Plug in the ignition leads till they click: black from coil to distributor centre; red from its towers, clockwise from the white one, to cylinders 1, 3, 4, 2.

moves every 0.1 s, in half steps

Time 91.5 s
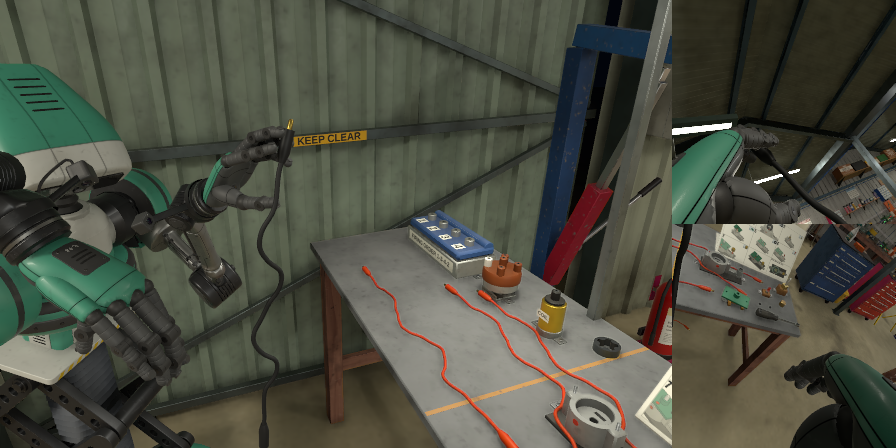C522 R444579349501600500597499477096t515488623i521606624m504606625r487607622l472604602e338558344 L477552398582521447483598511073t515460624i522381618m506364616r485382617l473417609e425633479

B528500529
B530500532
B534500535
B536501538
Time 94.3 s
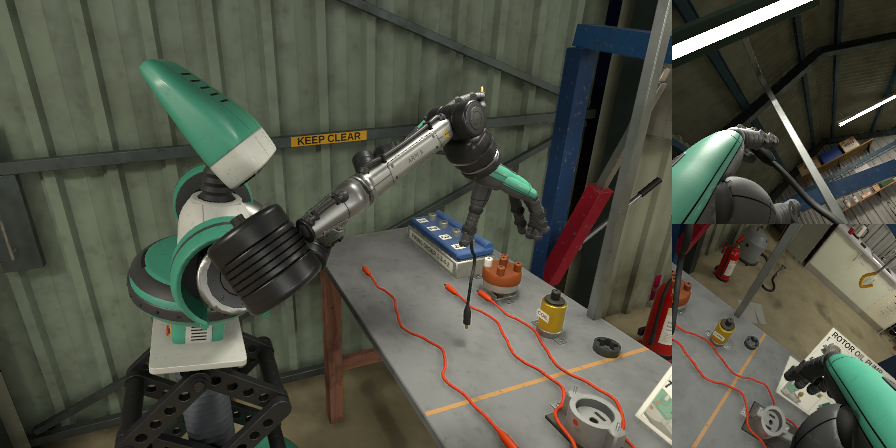C522 R564579419500600500595500531096t515488623i521606624m504606625r487607622l472604602e478558360 L567553479598521497479598500073t515460624i522381618m506364616r485382617l473417609e480633521

hold
hold
hold
hold
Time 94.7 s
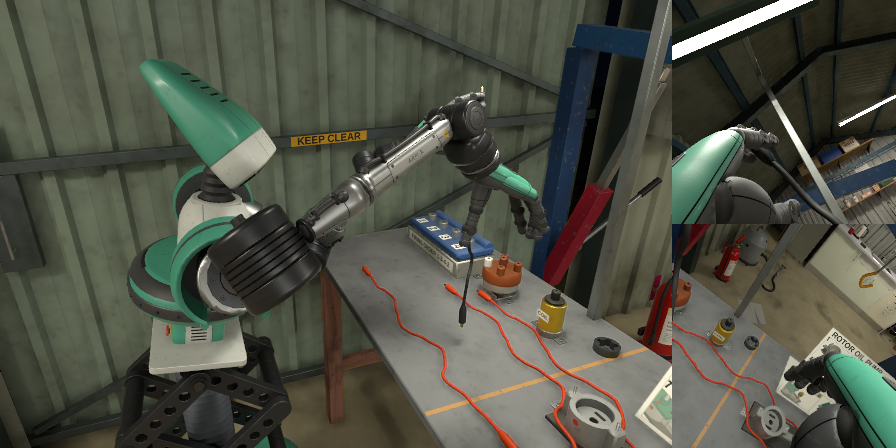C522 R564579419500600500595500531096t515488623i521606624m504606625r487607622l472604602e478558360 L567552479598521497479598500073t515460624i522381618m506364616r485382617l473417609e480633521

hold
hold
hold
hold
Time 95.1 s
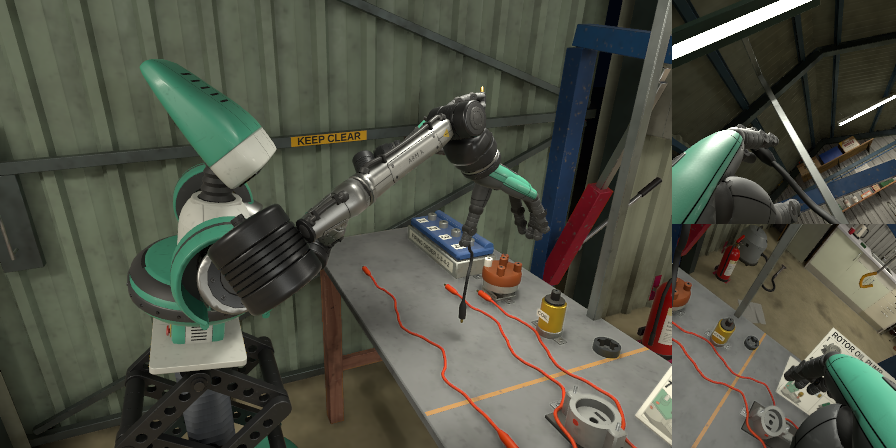C522 R564579419500600500595500531096t515488623i521606624m504606625r487607622l472604602e478558360 L567552479598521497479598500073t515460624i522381618m506364616r485382617l473417609e480633521

hold
hold
hold
L498518504e495508517
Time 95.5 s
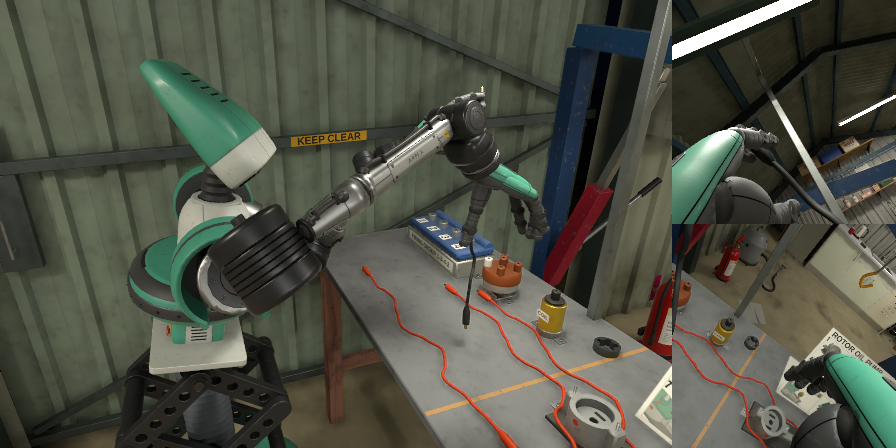C522 R564579419500600500595500531096t515488623i521606624m504606625r487607622l472604602e478558360 L567553479598521497479598500073t515460624i522381618m506364616r485382617l473417609e480633521

L497540507e489516536
L494556515499498502500e483520554
L488564523498496506500e480518566
L479574534493494510500e476514577
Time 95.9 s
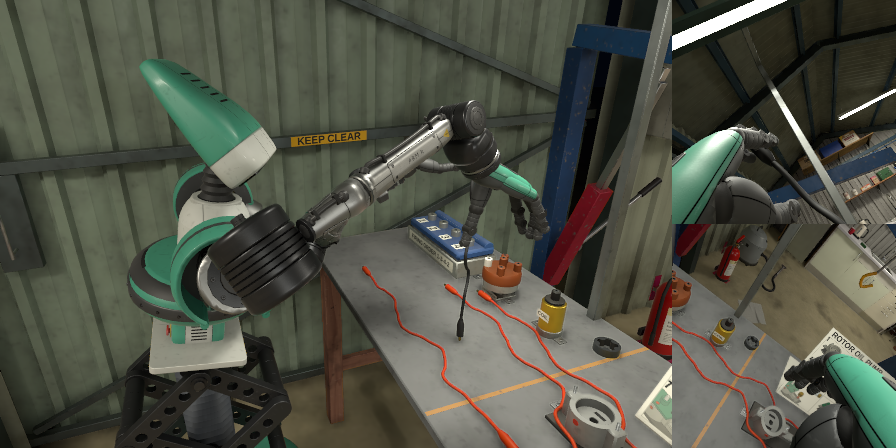C522 R564579419500600500595500531096t515488623i521606624m504606625r487607622l472604602e478558360 L565565482597523499477597499073t515460624i522381618m506364615r485382617l473417609e477637531

L471578546491490516500e473510582
L465578557489488519500m496503502e472500586
L462576562486486522500e469504572
L461572566485484524500m497505503
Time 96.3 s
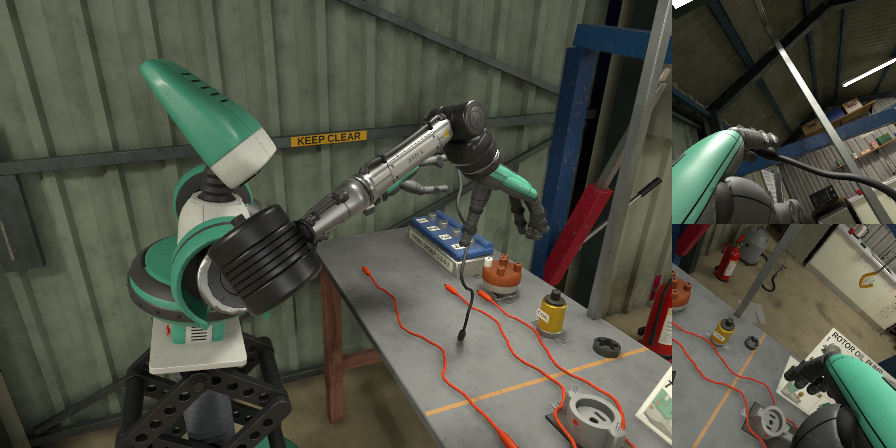C522 R564579419500600500595500531096t515488623i521606624m504606625r487607622l472604602e478558360 L557583495593536505465593487073t515460624i522381618m504364616r487382617l473417609e470639548

L459570565484482528500m499505503
L460568568483482530500m499506503r502497498
L459566569483480530500m499506503
L461566570482480531500m498503502r504501500
